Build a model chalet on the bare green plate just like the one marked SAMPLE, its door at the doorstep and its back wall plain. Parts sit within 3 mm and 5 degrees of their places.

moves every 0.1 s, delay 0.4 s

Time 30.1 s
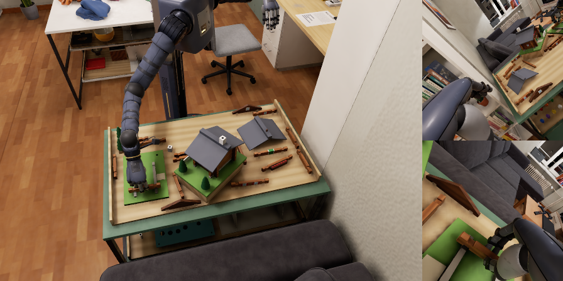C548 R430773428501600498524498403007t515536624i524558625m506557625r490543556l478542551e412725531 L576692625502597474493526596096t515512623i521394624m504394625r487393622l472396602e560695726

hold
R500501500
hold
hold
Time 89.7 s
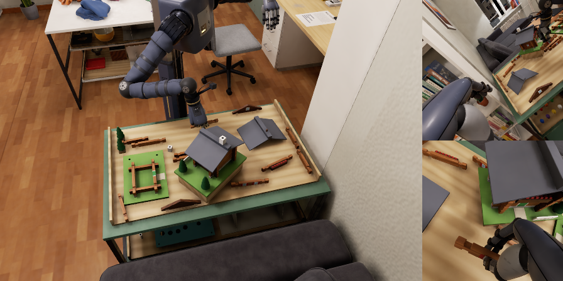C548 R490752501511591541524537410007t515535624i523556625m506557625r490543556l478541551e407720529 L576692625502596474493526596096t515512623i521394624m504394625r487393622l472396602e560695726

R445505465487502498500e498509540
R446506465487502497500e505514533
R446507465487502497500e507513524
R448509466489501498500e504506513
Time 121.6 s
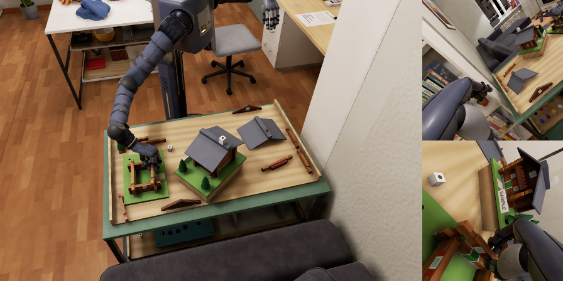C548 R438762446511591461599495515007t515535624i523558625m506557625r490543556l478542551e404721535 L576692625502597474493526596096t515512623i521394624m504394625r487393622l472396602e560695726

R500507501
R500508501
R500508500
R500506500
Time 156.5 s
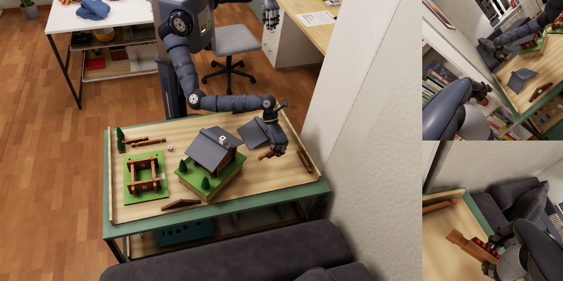C548 R570752461488599490556499417021t515527625i524563626m506563625r490541557l478541552e484718505 L577692625502597474493526596096t515512623i521394624m504394625r487393622l472396602e560695726

R487490499501498500500
R495496500
R499499500
hold
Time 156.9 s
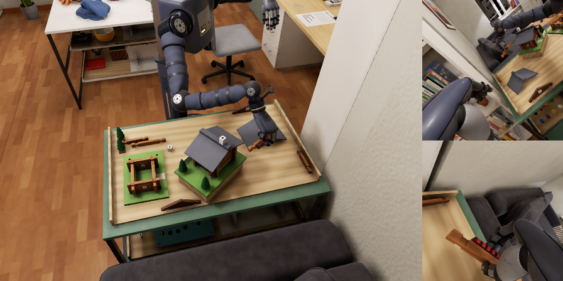C548 R557735460490599490565499424021t515527625i524563626m506563625r490543556l478542551e469712497 L576692625502596474493526596096t515512623i521394624m504394625r487393622l472396602e560695726

hold
R500498500 L500498500
R500491500e500491499 L500491500e500491500
R500483500e500482499 L500483500e500483501
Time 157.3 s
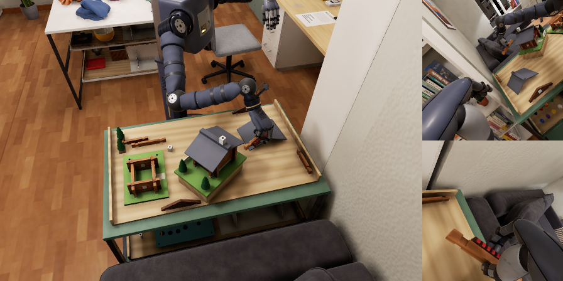C548 R553732460491599491567500426021t515527625i524563626m506563625r490543556l478542551e466711496 L577692625502597474493526596096t515512623i521394624m504394625r487393622l472396602e560695726

R500476500e500478499 L500476500e501478500
R499476501e501479500 L499476501e502479499
R500477500e501479500 L499478500e501480499
R500479500e500479500 L500479500e500479500
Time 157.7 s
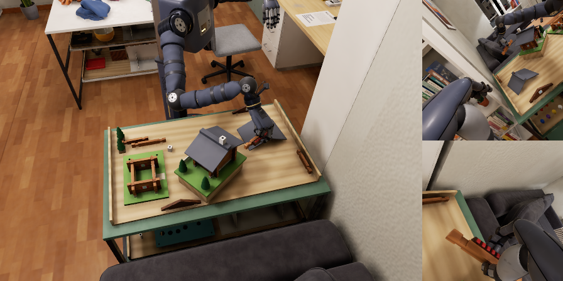C548 R553729459490599491567500426021t515527625i524563626m506563625r490543556l478542551e466710496 L577690625502597474493526596096t515512623i521394624m504394625r487393622l472396602e560694725

R500480500e500479500 L500480500e500479500
R500482500e499481501 L500482500e498481501
R500488500e499484501 L500488500e496484502
L500496500
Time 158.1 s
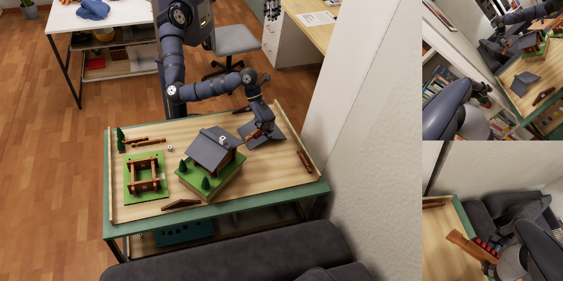C548 R553719460491599491567500426021t515527625i524563626m506563625r490543556l478542551e467701495 L576680625502597474493526596096t515512623i521394624m504394625r487393622l472396602e561684725

hold
hold
R500499500
hold
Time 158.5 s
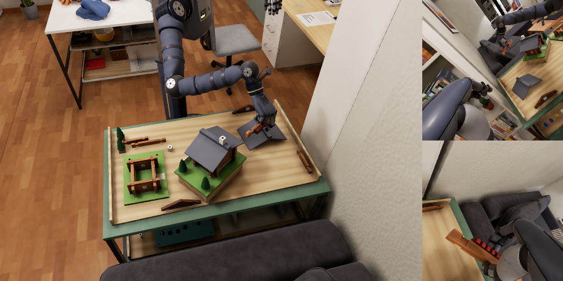C548 R553712460490599491567500426021t515527625i524563626m506563625r490543556l478542551e466692496 L577673625502596474493526596096t515512623i521394624m504394625r487393622l472396602e560676726

R494499501t503519495
R483497502
R469496503500499500500
R454495504500498500500
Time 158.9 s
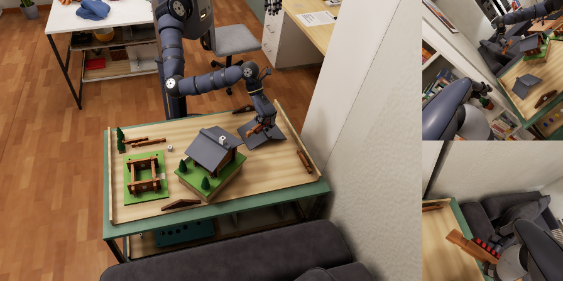C548 R553713460490599491567500426021t515527625i524563626m506563625r490543556l478542551e466692496 L577673625502597474493526596096t515512623i521394624m504394625r487393622l472396602e560676726

R446495504500497500500e438478495
R448495504500495500500e438475499
R454496504500494500500e450492510
R455498504500493500500e461519525
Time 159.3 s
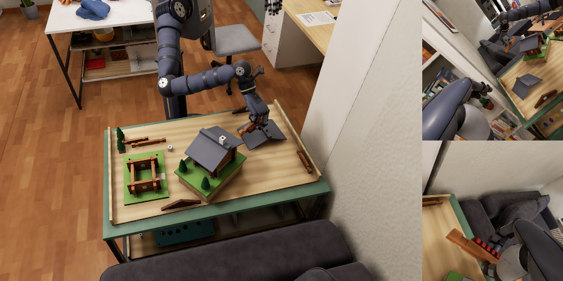C548 R546712460491599491568499426021t515527625i524563626m506563625r490543556l478542551e459691495 L577674625502597474493526596096t515512623i521394624m504394625r487393622l472396602e560676726

R450501502499492500500e464532536
R445504500498490500500e462529541
R439508498498487499500
R434514496497485498500
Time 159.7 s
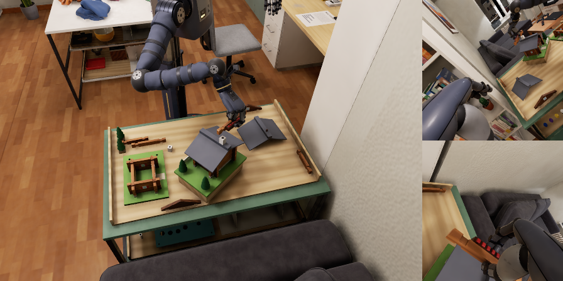C548 R522710462492599489573498432021t515527625i524563626m506563625r490543556l478542551e434685496 L576673625502596474493526596096t515512623i521394624m504394625r487393622l472396602e560676726

R434522494496483497500
R438529491497481498500
R444535487499479499500
R449540484500478501500
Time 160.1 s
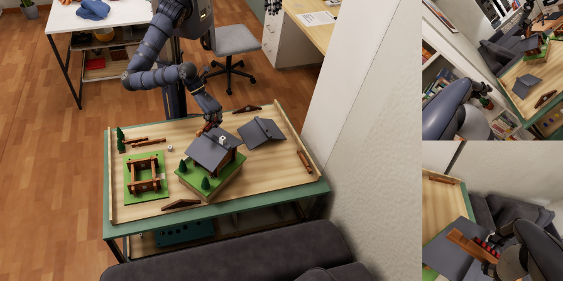C548 R498712462497599485584495446021t515527625i524563626m506563625r490543556l478542551e418697513 L577673625502596474493526596096t515512623i521394624m504394625r487393622l472396602e560676726

R452544482501478503500
R454544481502479504500
R456543482502481505500
R457540483501483505500
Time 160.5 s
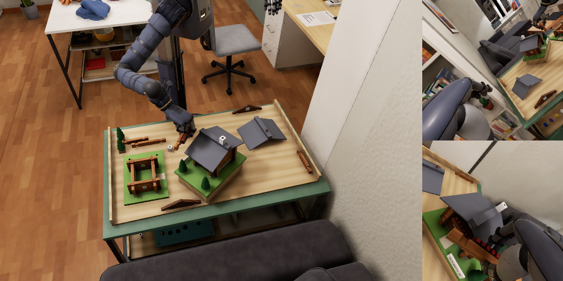C548 R473725458505598482596490472021t515527625i524563626m506563625r490543556l478542551e405701533 L577673625502596474493526596096t515512623i521394624m504394625r487393622l472396602e560676726

R462535485500485503500
R469528488500488502500
R477521492500492502500
R484513495
